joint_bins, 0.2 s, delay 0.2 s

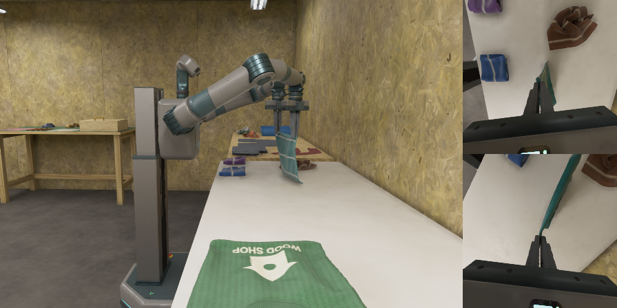R joints 123 26 -111 95 -61 84 -58, 603 -122 1041, 0 0 -100, 88 48 0, 4. L joints 109 28 -86 104 108 -98 -3, 547 89 1041, 1 0 -100, 99 15 1, 4. Torso joints 601. Base. Camera 344 -1704 1206, -2 99 -16, 100 3 0

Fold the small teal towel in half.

135 129 128 133 135 130 151 0 131 129 132 127 132 124 122 0 128 128 128 128
